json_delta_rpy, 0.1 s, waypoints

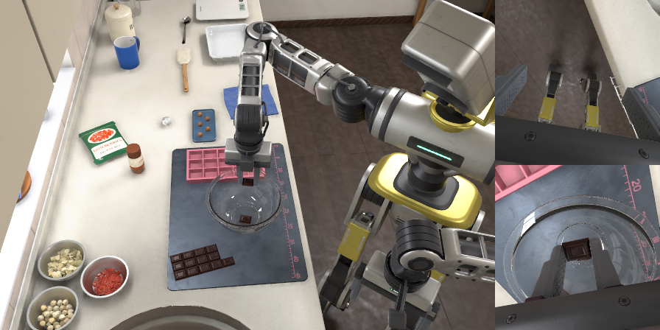R 259 -381 106, 0 0 -100, -47 88 0, 29. L 463 56 228, 0 0 -100, 0 -100 0, 110. Base. Camera 913 60 1011, -56 -38 -73, -56 83 0

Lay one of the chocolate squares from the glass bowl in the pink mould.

{"right": {"position": {"x": -96.6, "y": -53.6, "z": 10.0}, "rotation": {"roll": 0.4, "pitch": 0.3, "yaw": 4.0}, "grip": 0.24}, "left": {"position": {"x": -0.3, "y": -0.1, "z": 0.1}, "rotation": {"roll": 0.0, "pitch": -0.1, "yaw": 0.0}}, "base": {"forward": -0.2, "left": 0.0, "turn_left": 0.0}}
